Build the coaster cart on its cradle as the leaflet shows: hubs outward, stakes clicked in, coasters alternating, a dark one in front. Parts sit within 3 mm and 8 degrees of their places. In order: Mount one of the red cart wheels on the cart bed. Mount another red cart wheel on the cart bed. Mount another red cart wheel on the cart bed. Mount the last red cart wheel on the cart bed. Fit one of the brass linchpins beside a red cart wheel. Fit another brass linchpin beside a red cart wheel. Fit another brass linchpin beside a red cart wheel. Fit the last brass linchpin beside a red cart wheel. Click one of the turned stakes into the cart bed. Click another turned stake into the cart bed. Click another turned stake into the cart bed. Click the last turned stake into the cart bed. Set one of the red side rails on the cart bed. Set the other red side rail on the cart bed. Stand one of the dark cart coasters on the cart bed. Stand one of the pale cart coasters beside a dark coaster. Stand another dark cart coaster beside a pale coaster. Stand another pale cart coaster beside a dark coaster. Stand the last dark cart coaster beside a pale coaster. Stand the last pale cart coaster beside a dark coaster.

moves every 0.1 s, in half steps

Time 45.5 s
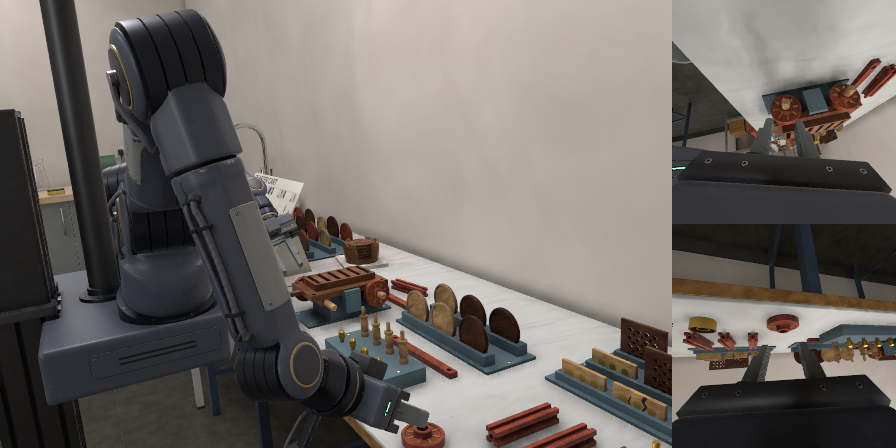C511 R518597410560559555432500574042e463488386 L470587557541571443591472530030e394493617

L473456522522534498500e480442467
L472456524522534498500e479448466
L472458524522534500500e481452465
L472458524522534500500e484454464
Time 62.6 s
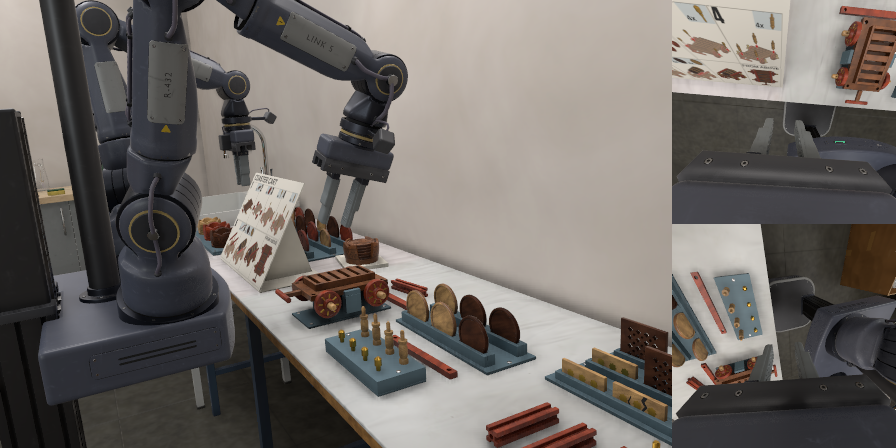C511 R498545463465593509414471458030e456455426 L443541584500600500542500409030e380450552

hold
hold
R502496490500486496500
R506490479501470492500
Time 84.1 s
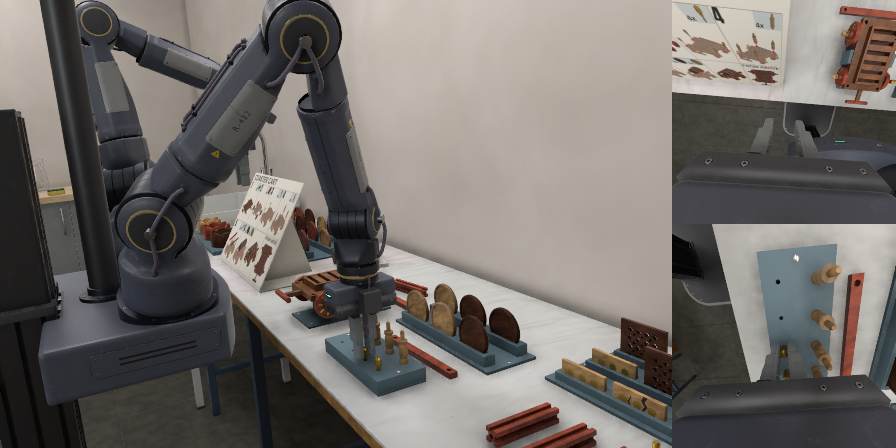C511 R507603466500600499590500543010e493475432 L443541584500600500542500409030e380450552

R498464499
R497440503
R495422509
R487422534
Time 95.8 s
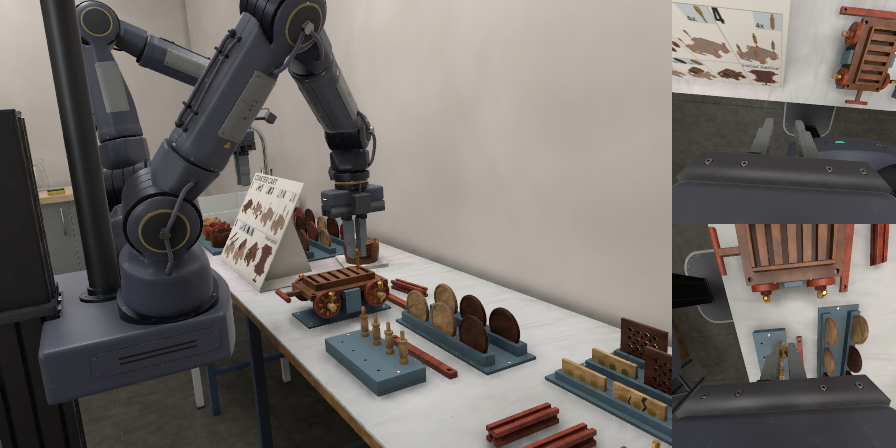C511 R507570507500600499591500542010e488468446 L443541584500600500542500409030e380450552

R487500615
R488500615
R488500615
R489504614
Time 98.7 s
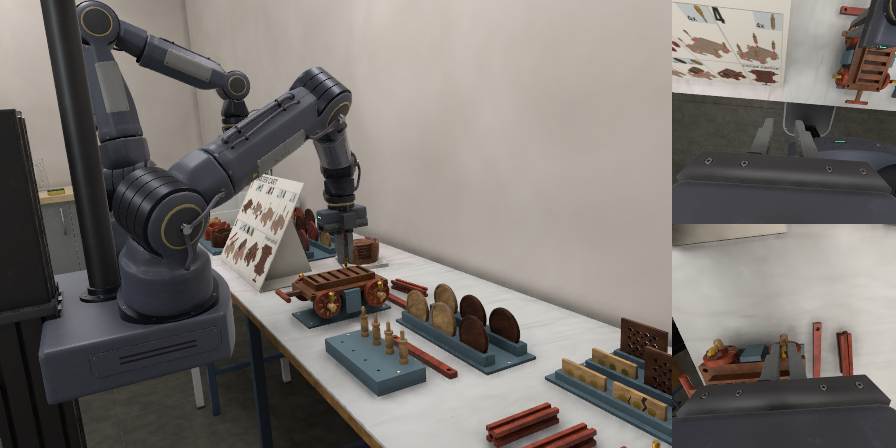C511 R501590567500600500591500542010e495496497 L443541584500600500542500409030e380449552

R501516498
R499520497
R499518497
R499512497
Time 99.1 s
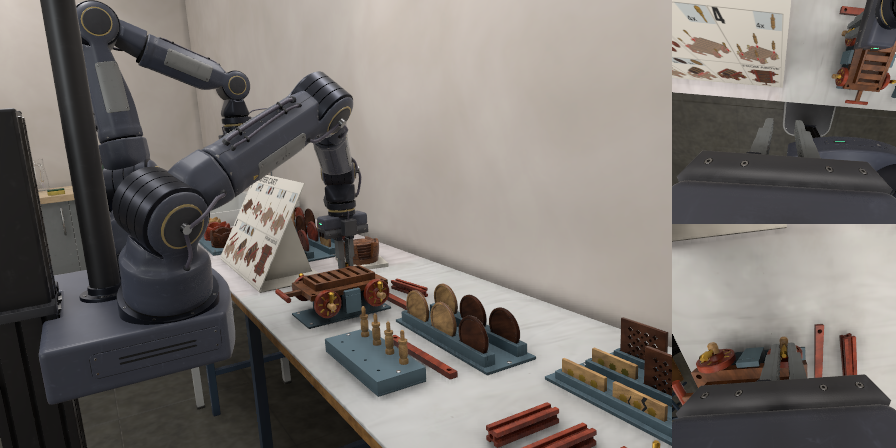C511 R501594567500600500591500542010e496498498 L443541584500600500542500409030e380449552

hold
hold
hold
hold
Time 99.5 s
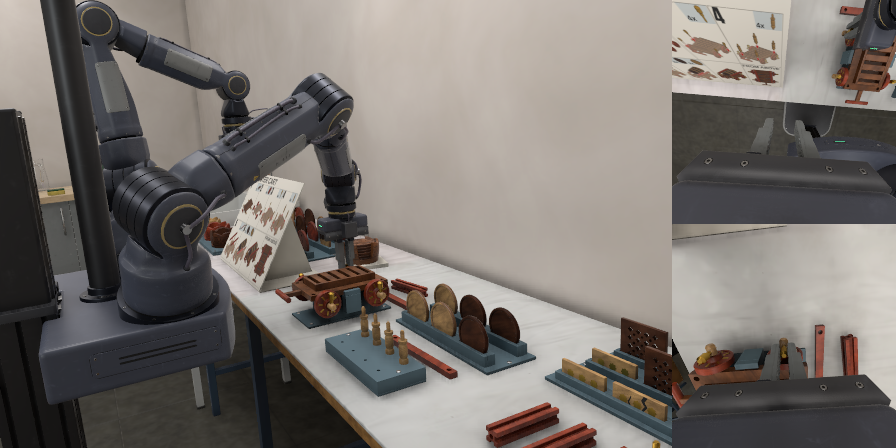C511 R502595567500600500591500542010e496499498 L443541584500600500542500409030e380449552

R499498497500500500512 L499498497500500500470
hold
hold
hold
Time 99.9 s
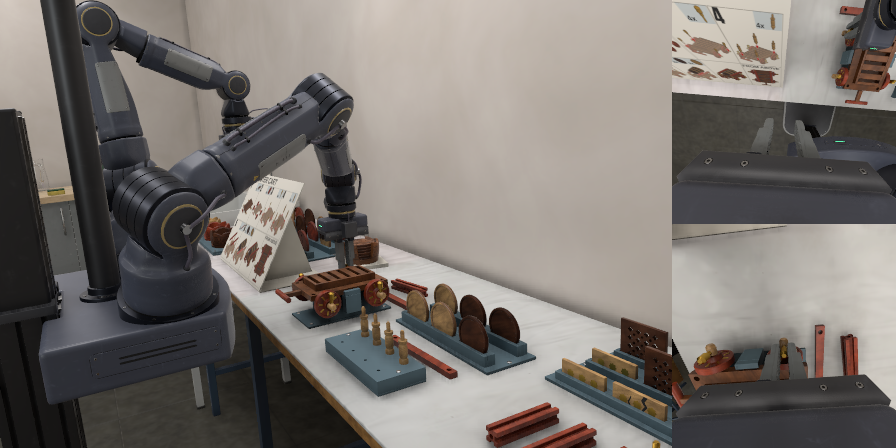C511 R502595567500600500591500542010e496499498 L443541584500600500542500409023e380449552

hold
hold
hold
hold
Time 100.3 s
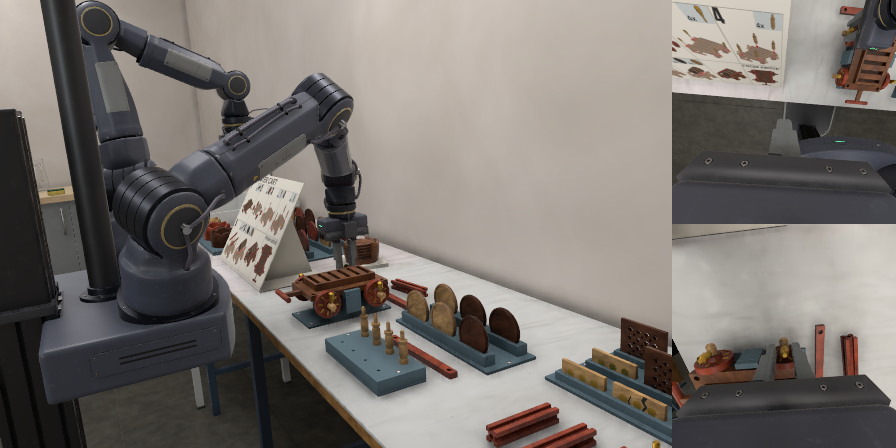C511 R502595567500600500591500542022e496499498 L443541584500600500542500409000e380449552

R498490499 L507506488501500498500
R498472499 L524516471504500495500
R500460494 L535524458505500491500
R500456483 L538526457504500491500
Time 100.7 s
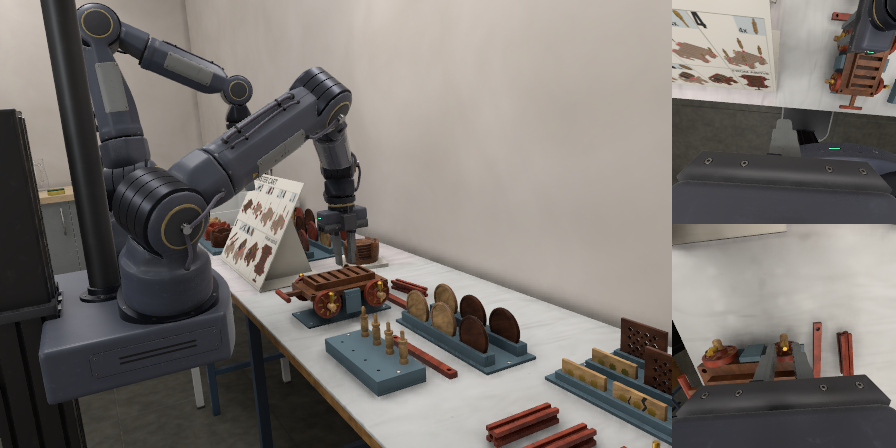C511 R502590566500600500591500542022e495496497 L449545578504600502542501409000e380450556

R501460475 L535524460503500493500
R501462470 L535522460504500491500e495544637
R503474452 L540524457504500489500
R505484431 L544528452504500489500
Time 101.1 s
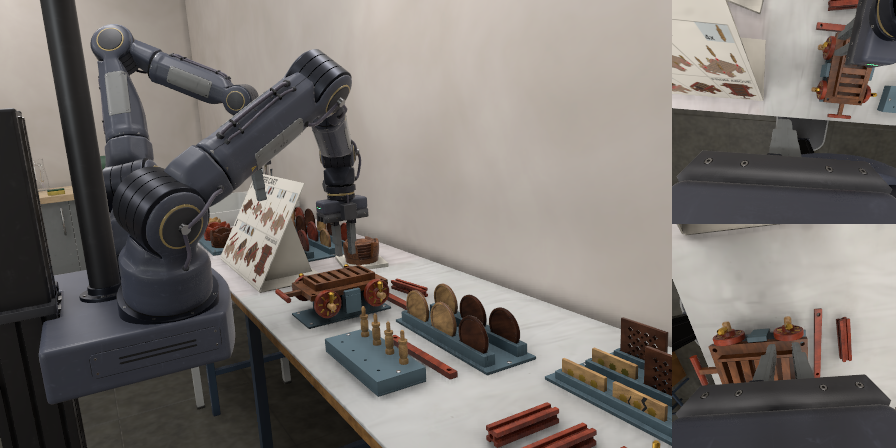C511 R502583559500600500591500542022e496489491 L456550570510599505542500409000e380457579

R507492413 L548532446506500489500
R508492400 L553536439507500488500
R508492390e509464414 L560538433506500485500
R510492384 L563540430506500485500
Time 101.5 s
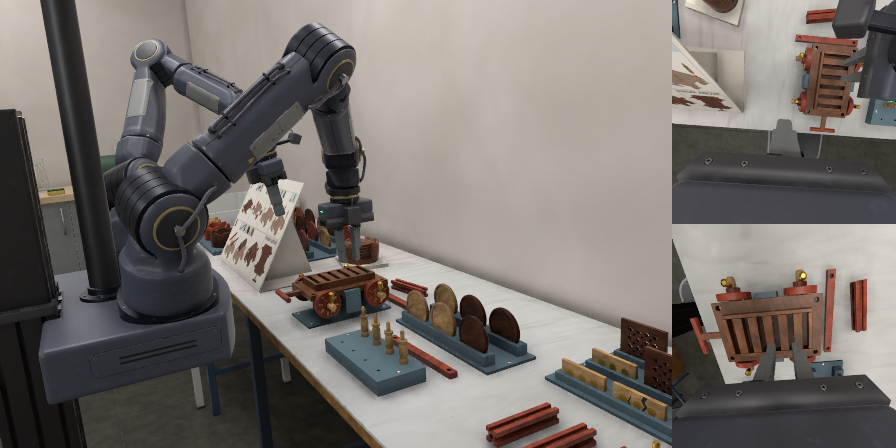C511 R504582538500600500591500542022e497481475 L468558558519598509542500409000e397465592

R509492386 L563540430506500485500e621536514
R509490386 L563542430506500485500e625536498
R507490385 L563542430506500483500e622536484
R506492387 L560546433506500483500e616536469
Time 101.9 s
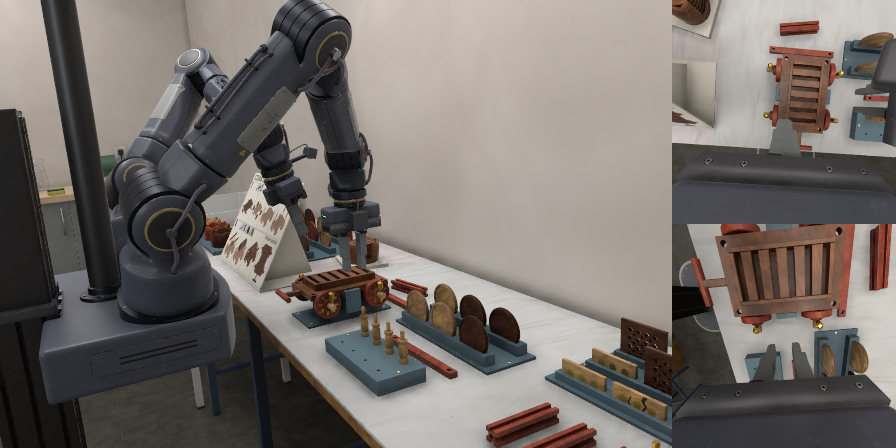C511 R506580515500600500591500542022e495474457 L481567544529595513541500409000e422472593

R508496388 L555554440506500485500e610542463
R508502388 L547564449506498485500e603546460
R507516396 L536570462505498487500e589550463
R503534429 L519562479503500493500
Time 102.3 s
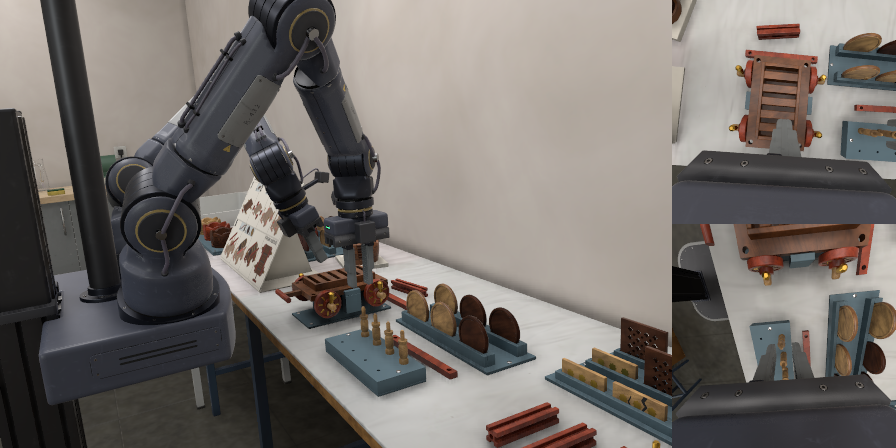C511 R508582494500600500591500542022e490469441 L490581534536592517542500409000e443481585

R502544460 L507548494
R499530487 L499524502
hold
hold
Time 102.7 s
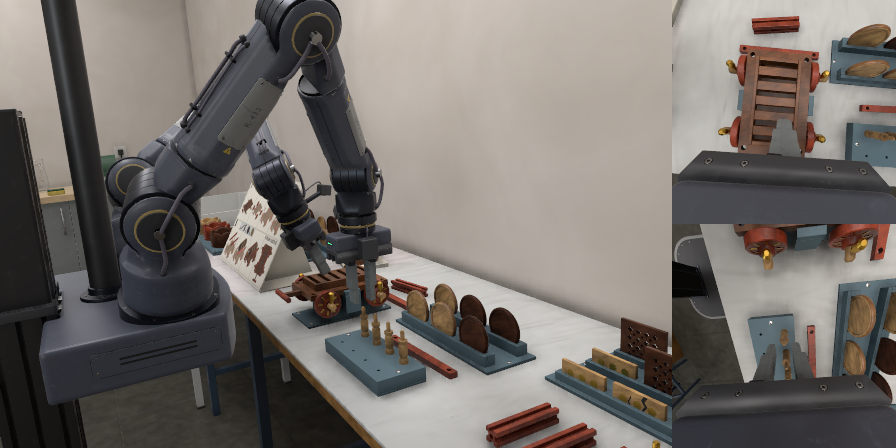C511 R508587491500600500591500542022e491471440 L491585534537591517542500409000e448485583

hold
L498498499
hold
R499500502
R499500504
hold
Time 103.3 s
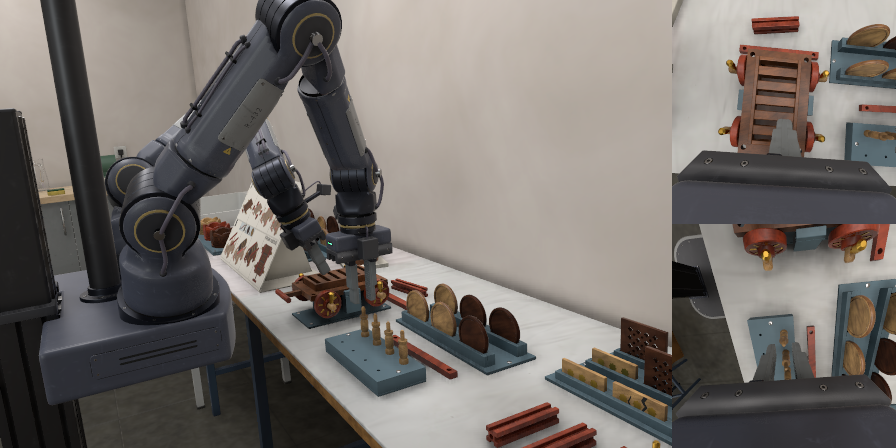C511 R508588491500600500591500542022e492471440 L491585534537591517542500409000e448485583

hold
R498498499
hold
R498510499
R498526499
R498534499
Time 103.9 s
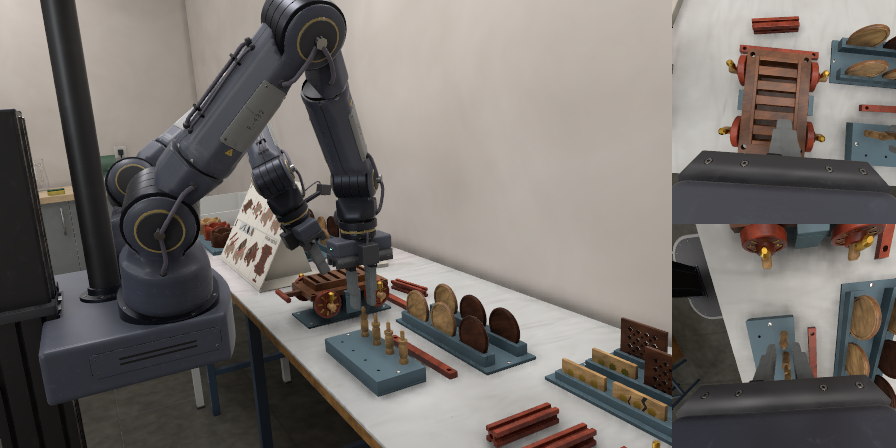C511 R508591491500600500591500542022e493473441 L490585534537591517542500409000e448485583

R497528501501498498500
R497518501
hold
hold
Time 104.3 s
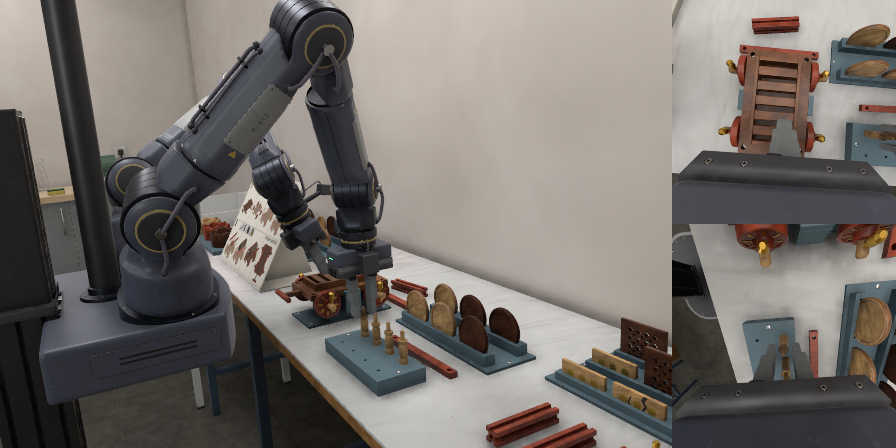C511 R508594491501600500590500543022e495475443 L490585534537591517542500409000e448485583

hold
R498500499500500500478
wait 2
R498498499
hold
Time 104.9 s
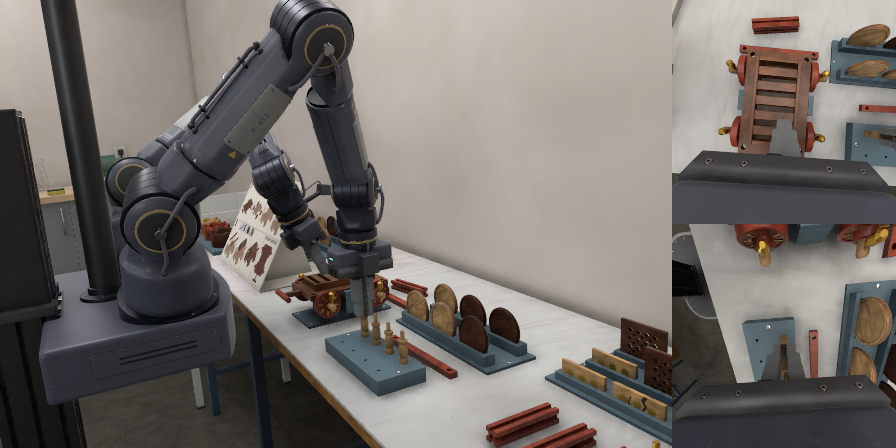C511 R508594491500600500590500543006e495475443 L490585534537591517542500409000e448485583

hold
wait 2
R498492499
R498470499
R498448506
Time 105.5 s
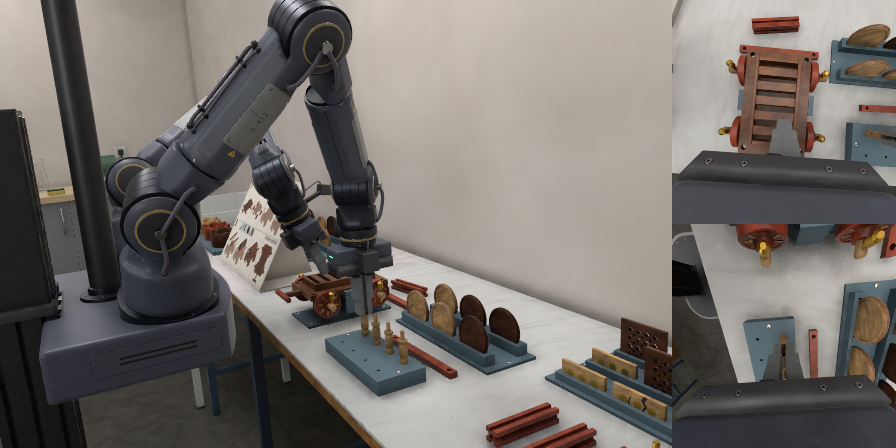C511 R508592491500600500590500543005e494474442 L491585534537591517542500409000e448485583

R502426522
R509424544
R517440573
R522460594500502500500
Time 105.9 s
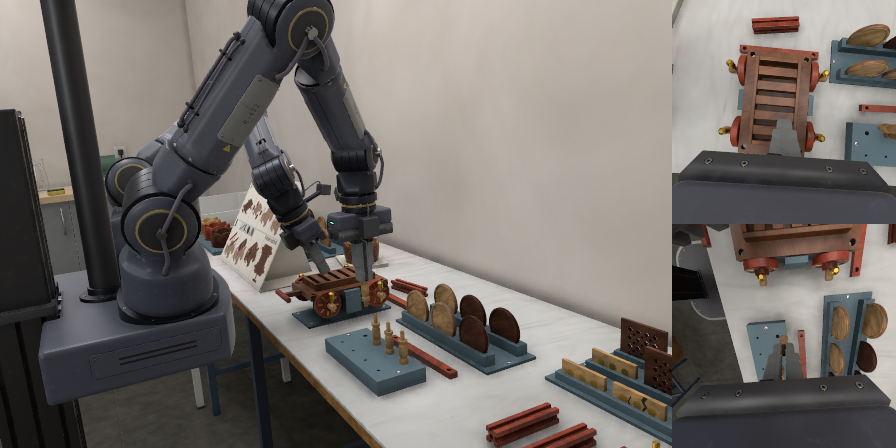C511 R510578499501600500590500543005e490469443 L490585534537591517542500409000e448485583

R524470605
R526472606
R524474605500500500500
R523480603
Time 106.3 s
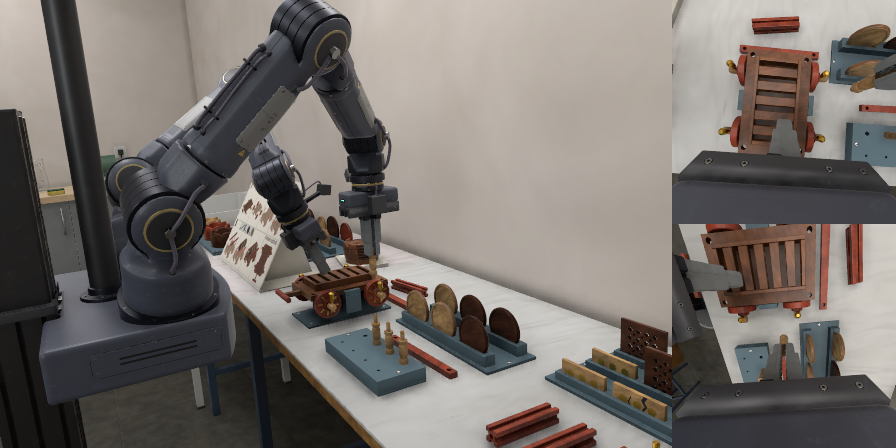C511 R516573521500600500591500542005e495474457 L491585534537591517542500409000e448485583

R524494601
R523510592
R514532559
R505540526e518534526
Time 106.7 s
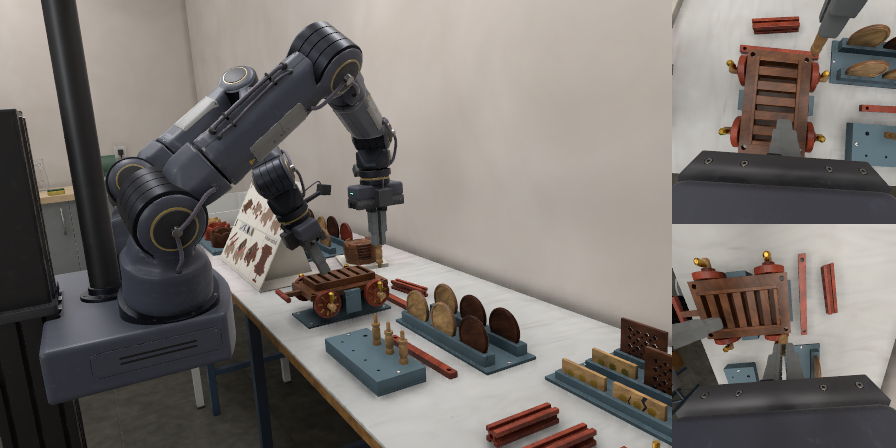C511 R520574539500600499591501542005e499482471 L491585534537591517542500409000e448485583

R500528504
hold
hold
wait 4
R497498497
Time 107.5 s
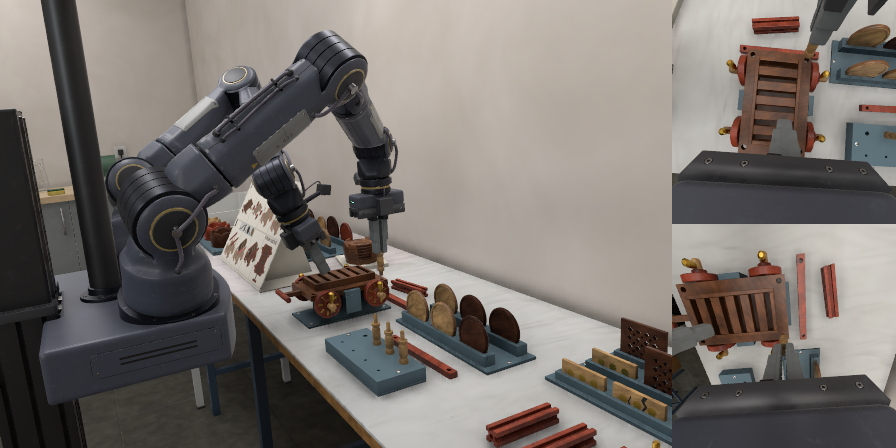C511 R521578539500600500591500542005e501485472 L490585534537591517542500409000e448485583

hold
hold
hold
R498506499 L498506499
R500512500 L498514499
